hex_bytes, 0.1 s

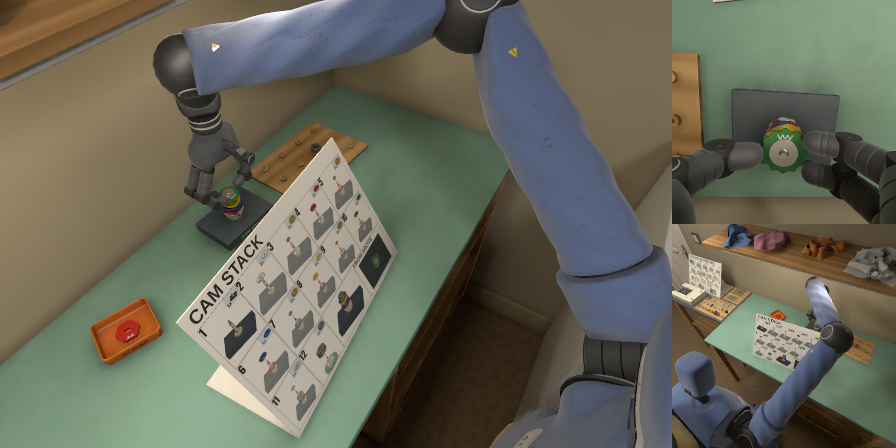R -259 643 660, 0 100 -1, -60 0 -80, 35, tips 0 -30 159, 15 27 160, -15 28 160. Base. Camera 738, -3 75 66, 100 3 0

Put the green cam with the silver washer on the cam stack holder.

8007FA819800800800DE4800800800800800800800800800800800800
